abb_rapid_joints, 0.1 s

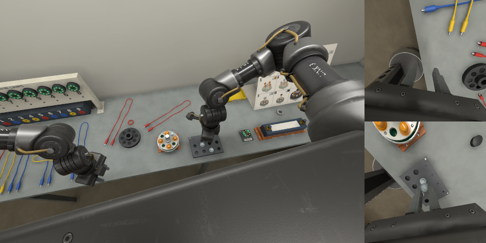R joints 81 26 -121 119 -62 -24 -64, 370 -197 888, 0 0 -100, 90 -44 0, 16. L joints 79 38 -126 125 -57 -31 54, 329 270 873, 0 0 -100, 89 -45 0, 38. Torso joints 865. Base. Head -15 60. Camera 115 -18 1544, 48 -13 -87, -26 -97 0
T_ROB_R: MoveAbsJ [80.9,26.0,-121.1,119.4,-62.2,-24.0,-64.2], vmax, fine, tool0;
T_ROB_R: g_MoveTo 15.8;
T_ROB_L: MoveAbsJ [78.7,38.4,-126.0,125.0,-57.2,-30.7,53.6], vmax, fine, tool0;
T_ROB_L: g_MoveTo 38.3;
Set_torso [865.0];
Set_base [0.0,0.0,0.0];
Set_head [-15.0,59.9];

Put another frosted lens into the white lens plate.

T_ROB_R: MoveAbsJ [80.6,16.8,-118.2,114.9,-65.0,-21.0,-50.7], vmax, fine, tool0;
T_ROB_R: g_MoveTo 12.0;
T_ROB_L: MoveAbsJ [78.8,38.4,-126.0,125.2,-57.3,-30.7,53.8], vmax, fine, tool0;
Set_torso [864.0];
Set_base [0.2,0.0,0.0];
